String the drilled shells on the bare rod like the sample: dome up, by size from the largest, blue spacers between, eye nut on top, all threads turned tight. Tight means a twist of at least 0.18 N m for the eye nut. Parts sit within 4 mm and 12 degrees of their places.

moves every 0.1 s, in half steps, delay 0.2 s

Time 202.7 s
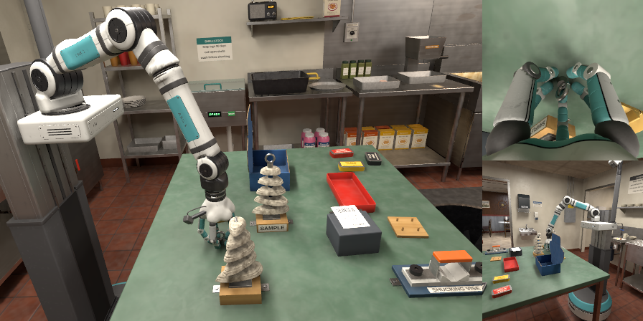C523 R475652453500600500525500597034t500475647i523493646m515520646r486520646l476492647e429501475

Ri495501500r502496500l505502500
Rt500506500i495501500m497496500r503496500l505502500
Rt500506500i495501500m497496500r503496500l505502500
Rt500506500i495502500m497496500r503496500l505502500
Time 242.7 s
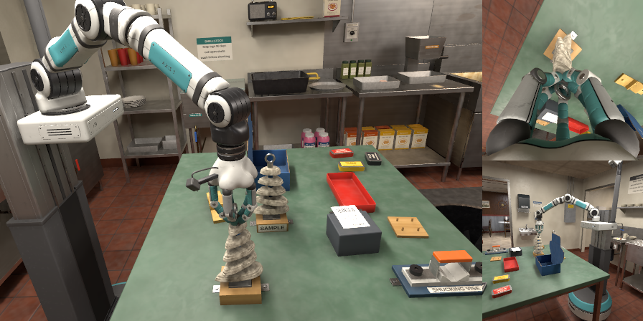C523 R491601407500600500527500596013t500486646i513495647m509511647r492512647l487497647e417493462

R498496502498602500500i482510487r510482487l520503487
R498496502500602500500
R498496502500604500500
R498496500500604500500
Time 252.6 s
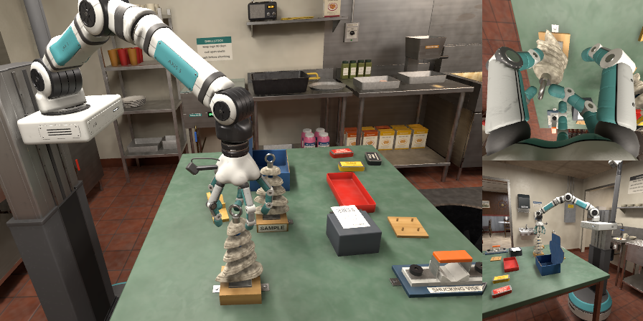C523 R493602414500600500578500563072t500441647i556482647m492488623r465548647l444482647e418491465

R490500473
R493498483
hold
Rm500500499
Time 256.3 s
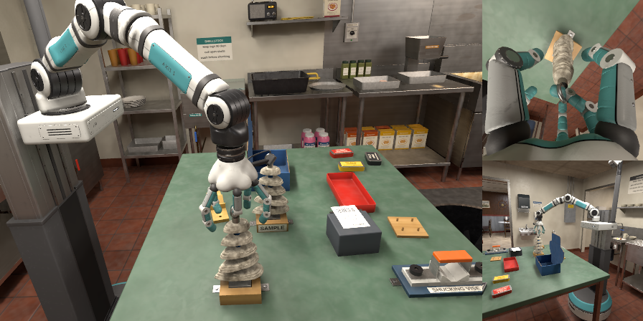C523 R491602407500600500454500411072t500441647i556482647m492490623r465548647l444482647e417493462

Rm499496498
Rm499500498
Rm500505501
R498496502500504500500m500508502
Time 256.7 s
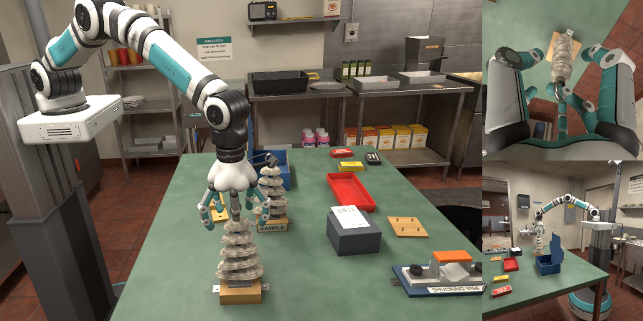C523 R490602407500600500447500416075t500441647i556482647m491484622r465548647l444482647e417493462

R498496502500510500500m500508502
R498498502498514500500m501508502
R498498502498514500500m502504501
R496498502500514500500m502500501
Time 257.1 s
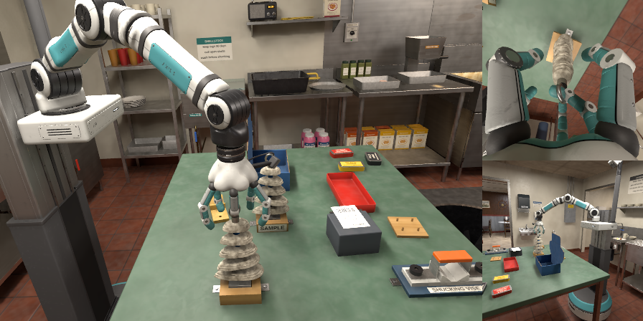C523 R491602407500600500443500418071t500441647i556482647m491492623r465548647l444482647e417493462

R496498500500514500500m502495501
R496498500500514500500m500491498
R498498502500514500500m500492498
R498498502500514500500m499492498
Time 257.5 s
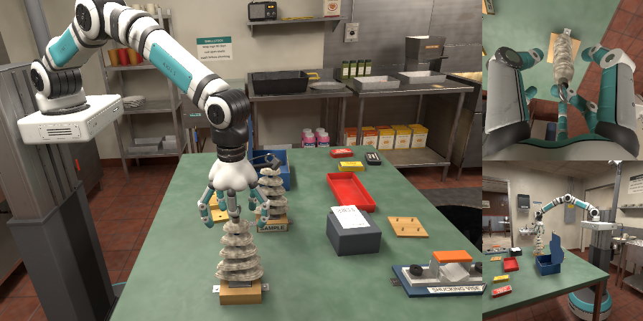C523 R491602407500600500435500424071t500441647i556482647m493491623r465548647l444482647e417493462

R500496502500516498500m498495498
R500496504500516498500m497498498
R500496504498516500500m498502499
R500496504498514500500m499505500
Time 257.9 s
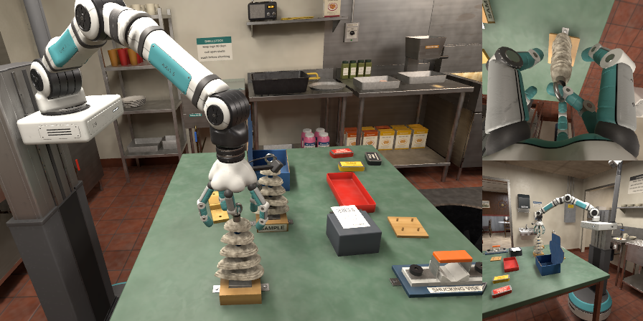C523 R490602407500600500428500431075t500441647i556482647m492485622r465548647l444482647e417493462

R498496504500510500500m501507502
R496496502500508500500m502507502
R496496502498508498500m503505502
R498498502498508498500m503502502
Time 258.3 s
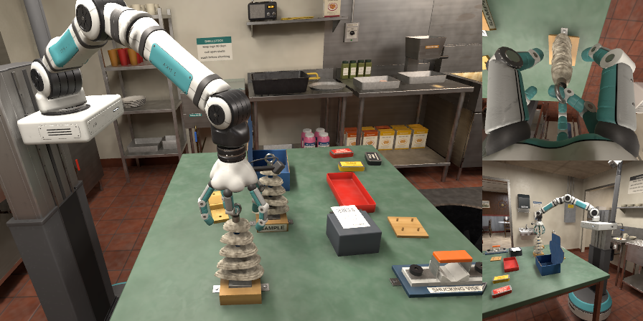C523 R491602407500600500423500437072t500441647i556482647m491490622r465548647l444482647e417493462

R496498502500500500500m502498502
R496498500m500494500
Rm499492498
Rm499493498
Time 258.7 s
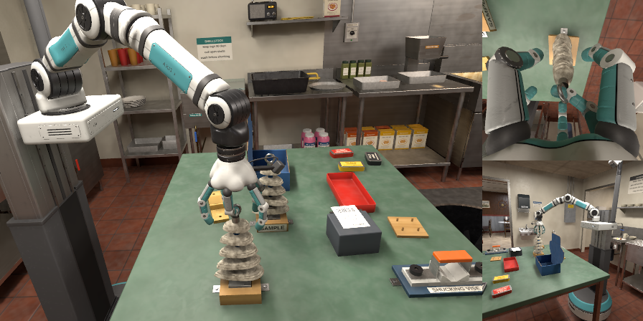C523 R491602408500600500423500437070t500441647i556482647m493491623r465548647l444482647e417493462

Rm498494498
Rm498496498
R500496504500506500500m499499499
Rm500503500
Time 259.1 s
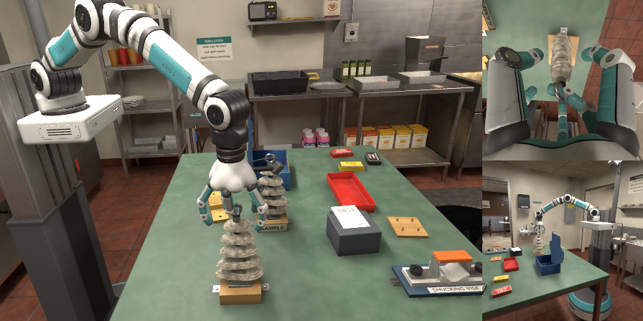C523 R490602407500600500423500437074t500441647i556482647m491486622r465548647l444482647e417493462

R500496504498506498500m501506502
R498496504m502507502
Rm503506502
Rm503504502
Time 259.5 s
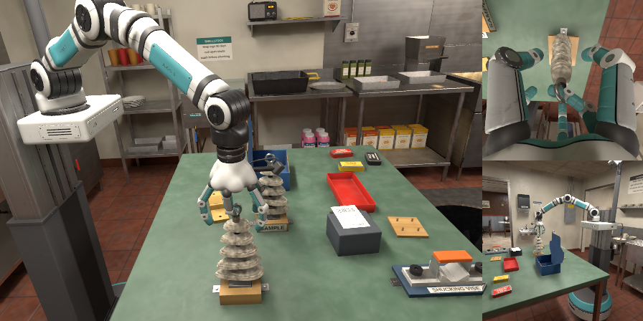C523 R491602407500600500422500438073t500441647i556482647m491488622r465548647l444482647e417493462

Rm502500502
Rm501496501
R496498500500504500500m499493498
Rm499493498
Rm498493498
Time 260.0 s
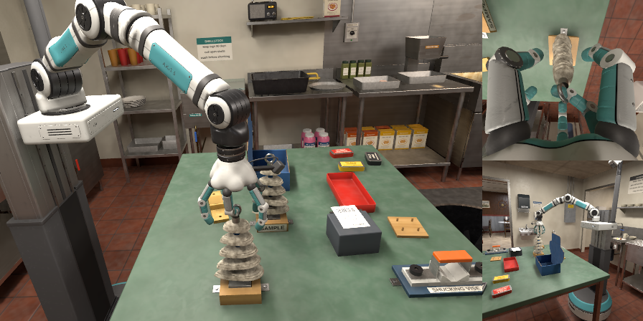C523 R491602408500600500422500438070t500441647i556482647m494492623r465548647l444482647e417493462

R498498502m497495498
hold
Rm498500499
R498496504498498500500m499504500
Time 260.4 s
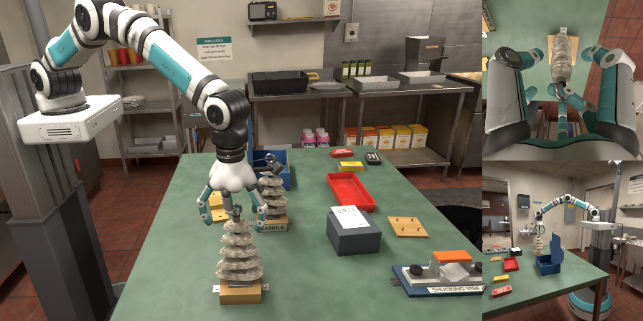C523 R490602407500600500422500438074t500441647i556482647m491486622r465548647l444482647e417493462

R498496504498488500500m501507502
R498496504500470500500m501507502
R498496502500446500500m502507502
R496498502500428498500m502504502
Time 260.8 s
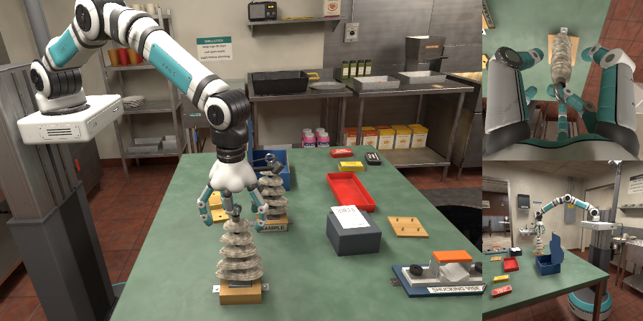C523 R490602407500600500425500434073t500441647i556482647m491488622r465548647l444482647e417493462

R498498502500422498500m502500502
R498498500500438500500m501495501
R500498498500470500500m500492498
R501498492m498493497
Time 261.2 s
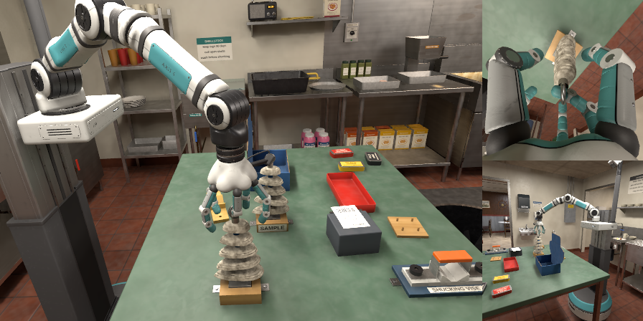C523 R491602408500600500467500406069t500441647i556482647m493493624r465548647l444482647e417493462

R505496486m497496497
R509498481m496498496
R510498479m496501496
R508496479m497503497
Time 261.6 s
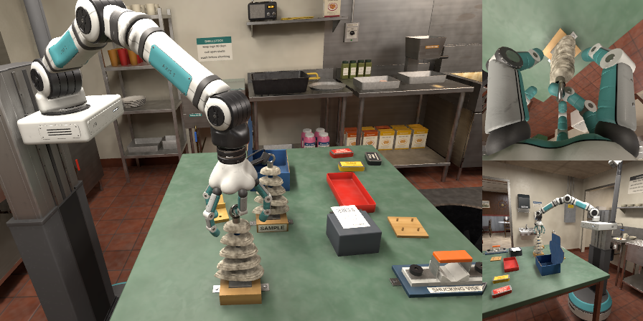C523 R491602405500600500480500402073t500441647i556482647m492487623r465548647l444482647e418495461

R505496482m499505499
R503498488m502504502
Rm503501503
Rm503499503
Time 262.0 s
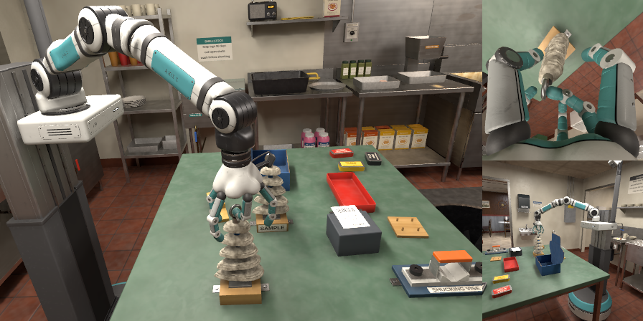C523 R494602401500600500479500402074t500441647i556482647m488489619r465548647l444482647e419501459

hold
R498496502
R498486502t500502500i498501500m516522518r501498500l502501500
R496462502t500499500i501500500m541556524r499501500l499499500
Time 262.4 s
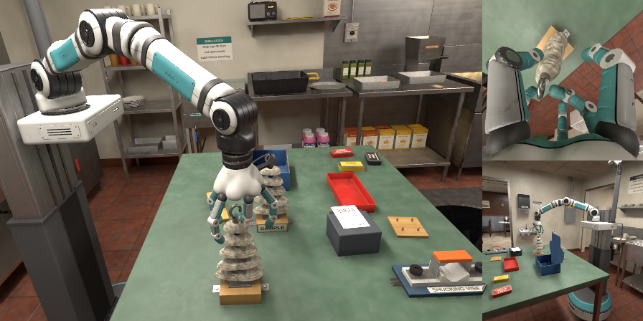C523 R494602400500600500479500402072t500441647i556482647m492490622r465548647l444482647e419502458

R490440503t500495500i505499500m540555522r497504500l495498500
R478432502t500491500i508497500m535547509r495507500l492497500
R464430501t500489500i511496499m521529500r493509500l489497500
R448432502t500489500i511496500m514519499r493510500l489496500
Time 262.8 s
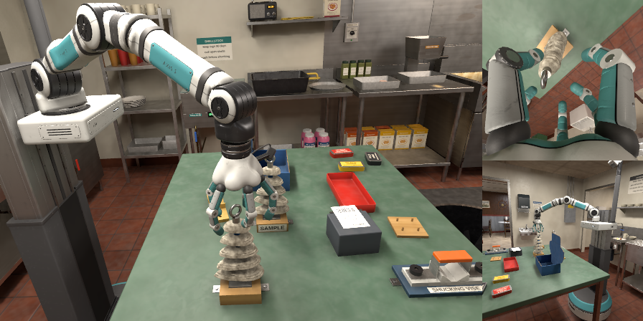C523 R493595400500600500479500402088t500440647i557482647m520529647r465548647l443481647e418497459

R434438503t500489500i512496500m510514499r493510500l489496500
R424444502t500487500i511496500m508511500r493510500l489496500
R424450502i511496500m507510500r493510500l489497500
R438460503t500491500i511497499m507509499r493509499l489497499
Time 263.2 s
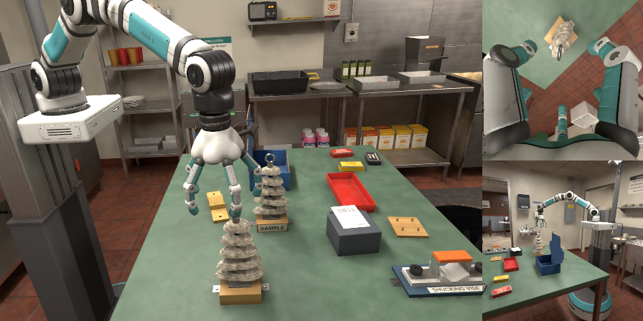C523 R485582400501600500479500402127t500428647i568478647m541557647r458558647l432478647e409482462

R456472503t500494500i509497499m506507499r495508499l491497499
R478486502t500494500
R494496500r498502500l497499500
hold
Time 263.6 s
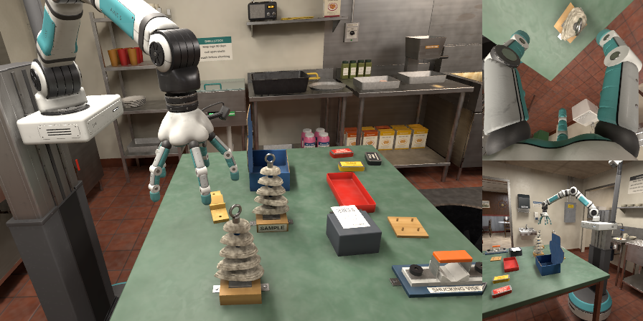C523 R469572400501600500479500402158t500414647i583473647m551570647r449570646l418473647e400471466

hold
hold
hold
hold
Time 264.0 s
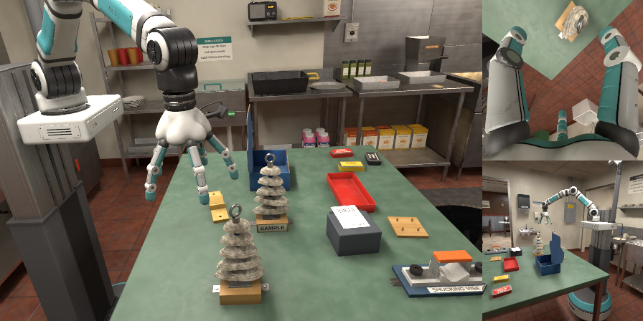C523 R469572400500600500479500402158t500410647i585472646m553573646r447573646l414472646e400471466

hold
hold
hold
hold
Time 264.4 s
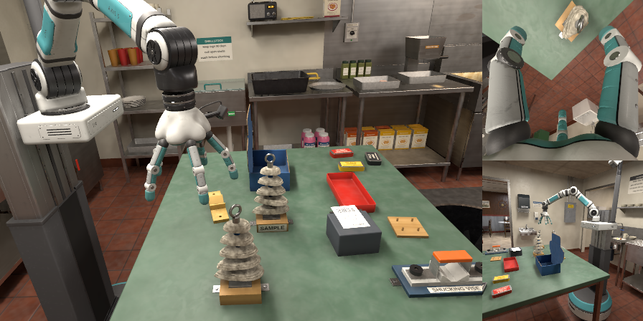C523 R469572400500600500479500402158t500410647i585472646m553573646r447573646l414472646e400471466

hold
hold
hold
hold
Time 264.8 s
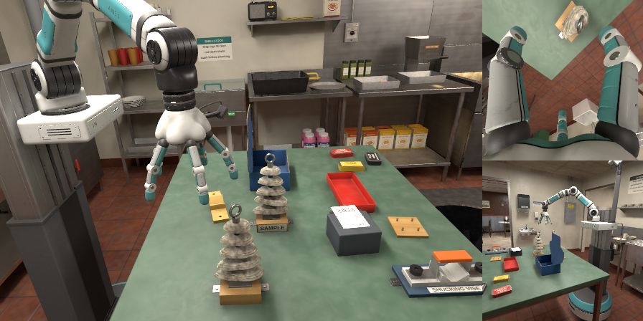C523 R469572400500600500479500402158t500410647i585472646m553573646r447573646l414472646e400471466

done
